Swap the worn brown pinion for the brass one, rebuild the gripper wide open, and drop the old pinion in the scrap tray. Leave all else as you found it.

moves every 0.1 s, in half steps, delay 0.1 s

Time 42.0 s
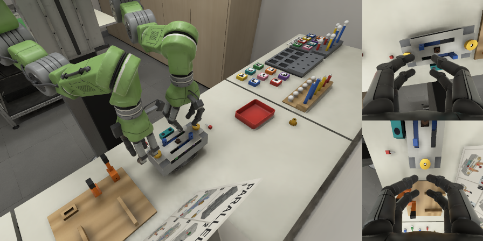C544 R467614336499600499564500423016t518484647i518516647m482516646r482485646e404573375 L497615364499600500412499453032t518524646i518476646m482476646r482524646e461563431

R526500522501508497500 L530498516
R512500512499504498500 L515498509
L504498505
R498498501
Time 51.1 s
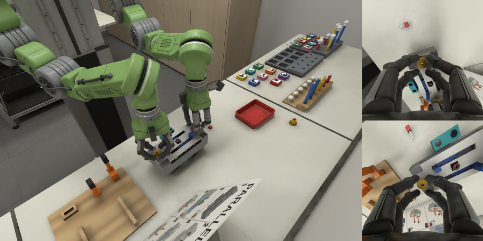C544 R473621340500600500600500505012t519486647i518514647m482514647r482487647e407578375 L503621366500600500521500402012t518514647i518486646m482486647r482513646e462569431

R498500501500612500500 L498500501499600498500
R498500501500608500500 L498500501499594498500
R498508501500584500500 L499506503500574500500
R498514501500554500500 L499512503500550500500
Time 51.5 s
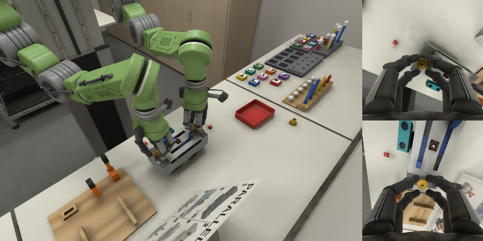C544 R473621339500600500575500434012t519486647i518514647m482514647r482487647e408581374 L503621366500600500455500411012t518514647i518486646m482486647r482513646e462567431

R496512502500526500500 L498510501500526500500
hold
hold
R498498501499500498500
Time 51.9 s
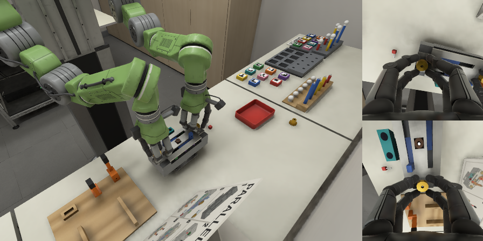C544 R473623340500600500563501422012t519486647i518514647m482514647r482487647e407582374 L503623366500600500441500420012t518514647i518486646m482486647r482513646e462567431

Re499488498 Le501464502
hold
R499498503
hold
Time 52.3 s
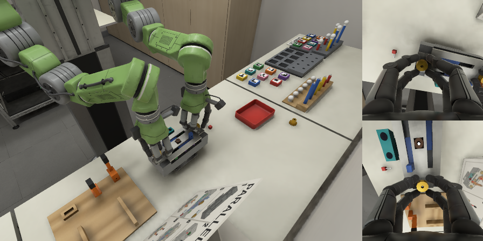C544 R473623339500600500562500422012t519486647i518514647m482514647r482487647e407581375 L503623366500600500441500419012t518514647i518486646m482486647r482513646e462563431

Rt500503500i500497500m500497500r500503500 Lt500497500i500502500m500503500r500498500
Rt500505500i500495500m500495500r500505500 Lt500495500i500504500m500505500r500496500
Rt500505500i500495500m500495500r500505500 Lt500495500i500505500m500505500
Rt500505500i500495500m500494500r500505500 Lt500495500i500505500m500506500r500496500
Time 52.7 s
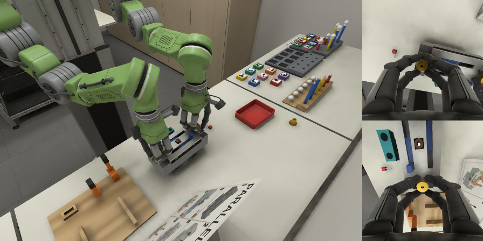C544 R473623340500600500562500422004t519491647i518510647m482510647r482490647e407581375 L503623366500600500441500419004t518510647i518489646m482490647r482511646e462563431

Rt500505500i500494500m500494500r500501500 Lt500495500i500505500m500506500r500496500
Rt500503499i500495498m500495498r500505498 Lt500496500i500505500r500496500
Rt500513493i500481490m500481490r500521490 Lr500495500
Rt500521488i500469481m500470481r500532481 Lt500487494i500518491m500520490r500483492
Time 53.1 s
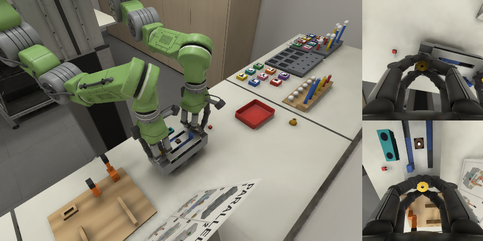C544 R473623340500600500562500422000t519495646i518506646m482506646r482494646e407581375 L503623366500600500441500419000t518506647i518492648m482493648r482507647e462563431

Rt499523487i500468479m500468479r500533479 Lt500476485i500533478m500535477r500468479
Rt499524486i500466478m500469479r500531479 Lt500479488i500529482m500531481r500473483
R499498503500492500500t499522487i500468480m500471481r500529481 L498498501498494501500t500479487i500530480m500534477r500469480
R499498503500454500500t500523486i500467478m500469479r500531479 L498498501498460501500
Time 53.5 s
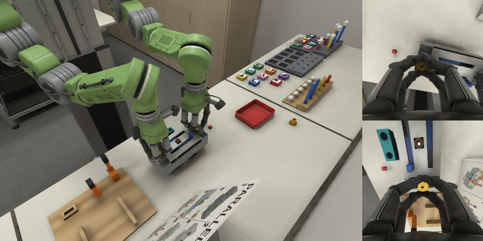C544 R473623340500600500564500423000t519497645i518503645m482503645r482497645e407581375 L503623366500600500442500419000t519503646i518496645m482495647r482505646e462563432

R498498501500412500500t500524484i500465474m500465474r500534475 L498498501500422500500t500477485i500532478m500536475r500468478
R498498501500388500500t500526482i500462470m500462470r500538470 L498498501500400500500
R498498501500384500500t499528480i500460467m500460467r500539468 L498498501500396500500t499474482i500536473m500539470r500464473
R499498503500384500500 L498498501500396500500t499471479i500539469m500542465r500461469
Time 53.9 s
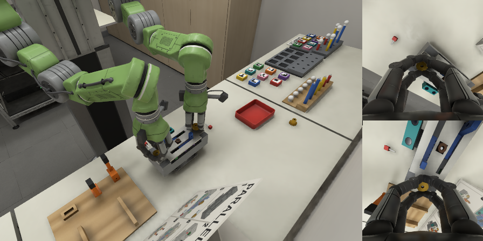C544 R472623339500600500598500482000t519497645i518504646m482504645r482497645e406579375 L503623366500600500501500400000t519503646i518497645m482495647r482504645e462566432

R499498503500384500500 L498498501500396500500t499470479i500540468m500543464r500460468
R499498503500382500500m500461468 L498498501500394500500
R498498501500382500500 L498498501500394500500
R499498503500384500500 L498498501500396500500
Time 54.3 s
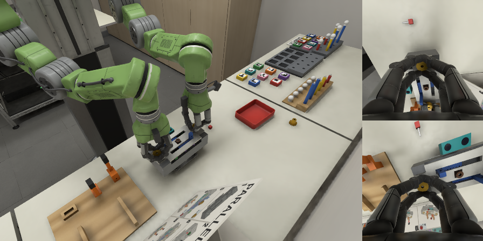C544 R473623340500600500579500561000t519499644i518504645m482503645r482496645e406577375 L503623366500600500568500427000t519503646i518497645m482495647r482504645e462570431

R498498501499384498500 L498498501500396500500i500539469m500543465r500461469
R498498501500384500500 L497498499501396502500t500471479i500538470m500542466r500462470
R498500501500384500500 L497498499501396502500t500472481i500535473m500540469r500463472
R499500503500384500500 L497498499500396500500t499471480i500537472m500541468r500462471
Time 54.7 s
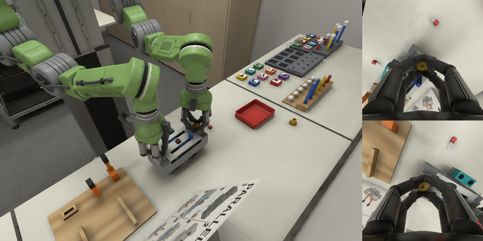C544 R473623340500600500510500600000t519499644i518506646m482502645r482496645e406574375 L503623366500600500600500492000t519504646i518498645m482495647r482504645e462573431

R498498501500384500500 L497498499500396500500t499470478i500538470m500543465r500461469
R498500501500382500500e502492499 L497498499500396500500t499471480i500536473m500541469r500463472e503508497
R498500501500382500500r500541467 L498498501500396500500t499469479i500537471m500542467r500462470
R498498501500384500500t499523483 L498498501500396500500t499469478
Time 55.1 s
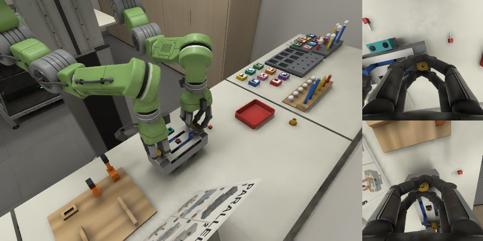C544 R473623340500600500433500574000t519501643i518506647m482502645r482495646e405572375 L503623366500600500579500561000t519505647i518498645m482496647r482503644e462575430

R498498501499384498500i500457465 L498498501500396500500t499470479i500536472m500540468r500465473
R498498501499384498500 L498498501500396500500t499472481i500533476m500539470r500466475
R498498501500382500500t499523484m500463469 L498498501500394500500t499470479i500534474m500540468r500465473
R498500501500382500500i500456464 L498498501500394500500i500535473m500539468r500465473
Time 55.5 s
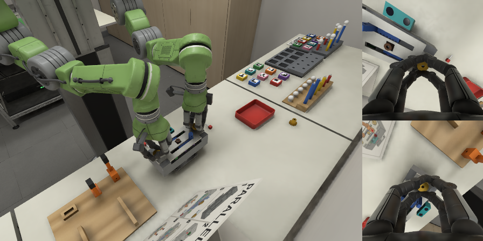C544 R473623340500600500400500501000t519502642i518508648m482502644r482495646e405568376 L503623366500600500517500599000t519505647i518499644m482496647r482502644e463579430

R498500501500384500500 L498498501500396500500t499468478i500536472m500541467r500464472
R498498501500384500500 L498498501500396500500t499467477i500537471m500542465r500463471
R498498501500382500500 L498498501498396501500t499468478i500536472m500542466r500464472
R498500501499382498500 L498498501498396501500t499469479i500533475m500540469r500466475
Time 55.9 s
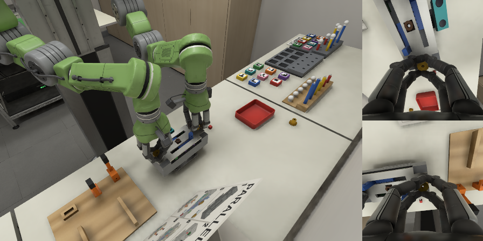C544 R473623340499600500432500427000t519502642i518508648m482501644r482495646e405565376 L503623366500600500446500584000t519506648i518499644m482495647r482502644e463582429

R498498501499392498500m500463470 L498498501501402502500t499469480i500533476r500467476
R498498501500430500500 L497498499501436502500t499469479i500534475m500541468r500466475
L497498499500474500500i500533476m500541469r500467476
R498500501500494500500t499520487i500457467m500466474r500540469 Lt500470480i500532477m500538471r500469477
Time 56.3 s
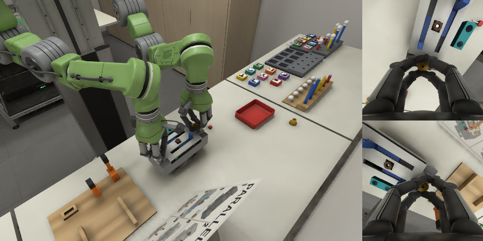C544 R473623340500600500476500403000t519502642i518508648m482501644r482494647e404563376 L503623366500600500414500550000t519507648i518499644m482495647r482501644e464583428

Rt499521486i500456465m500465472r500541467 Lt500469480i500533476m500539470r500468476
Rt499522484i500455463m500463470r500543464 Lm500540469
R498498501500504500500t499522485m500464471r500543465 L497498499500504500500m500540469
R498490501500516500500t499514491i500464475m500473481r500534476 L498488501500518500500t499477486i500524485m500531479r500477485
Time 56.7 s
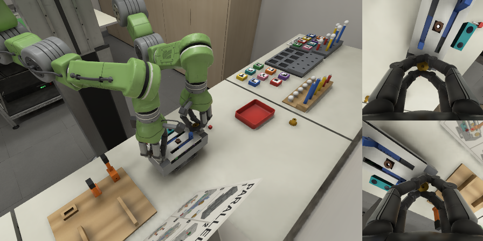C544 R473623340500600500476500403000t519502642i518508648m482501644r482493647e404563376 L503623366500600500414500550000t519507648i518499644m482494648r482501644e464583428

R500482500500534500500t499498500i500486491m500494496r500513492 L498480501500536500500t499493494i500504497m500510492r500496497
R501482502500566500500t499486504i500503498m500511502r500496498 L498482501497562499500t499505499i500489503m500495498r500511503
R499490503500594500500t500486504i500506499m500513503r500494499 L499492503500584500500t499506499i500487503m500492499r500513503
R498496501500610500500 L499500503500596500500
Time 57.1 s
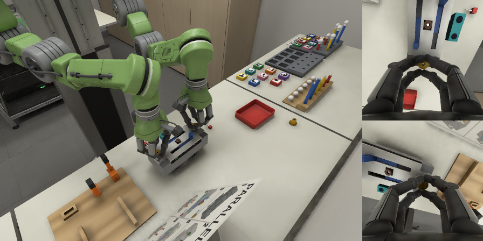C544 R473620340500600500438500421004t518490645i518510646m482509645r482490646e405564376 L503620366500600500440500580003t518511647i518492646m482490646r482509645e464581429

R496500502500612500500t500496501 L499500503500600500500t500503500
R498500501500612500500 L499500503499600498500
R499500503500612500500 L498498501499598498500
R498498501500612500500 L498498501500598500500
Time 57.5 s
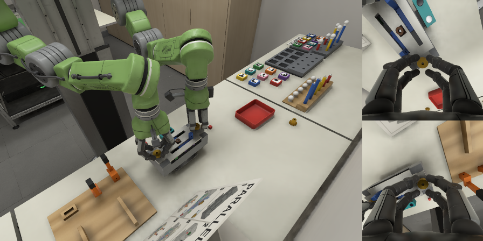C544 R473620340500600500401500489012t518486646i518514647m482514647r482486647e405568376 L503620366500600499506501600012t518514647i518486647m482486646r482514646e463579429

R498498501500612500500 L498498501500598500500
R498500501500612500500 L498498501500598500500
R498500501500612500500 L498498501499598498500
R498498501500612500500 L498500501499598498500
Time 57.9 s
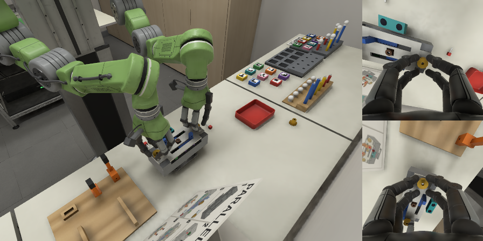C544 R473620340500600500423500563012t518486646i518514647m482514647r482486647e405572375 L503620366500600500569500573012t518514647i518486647m482486646r482514646e463576430

R498498501500612500500 L498498501499598498500e499480503
R498498501500612500500 L499498503500598500500
R498498501500612500500 L499498503500598500500
R497500503501612502500 L499500503499598498500
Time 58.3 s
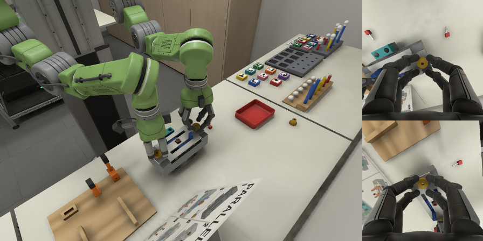C544 R473620340500600500491500600012t518486646i518514647m482514647r482486647e406574375 L503620366500600500599501511012t518514647i518486647m482486646r482514646e463572431

R498500501500612500500 L498498501499598498500
R498498501500612500500 L498498501499598498500
R498498501500612500500 L498498501500598500500
R498498501500612500500 L496498502500598500500
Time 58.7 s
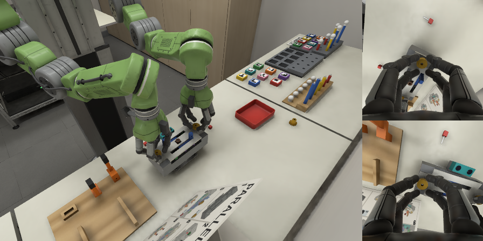C544 R473620340500600500565500576012t518486646i518514647m482514647r482486647e407577375 L503620366500600500583500445012t518514647i518486647m482486646r482514646e462570431

R498500501500612500500 L498498501499598498500
R499498503500612500500 L498500501499598498500
R499498503500612500500 L498498501500598500500e500480500
R498498501500610500500 L499498503500598500500
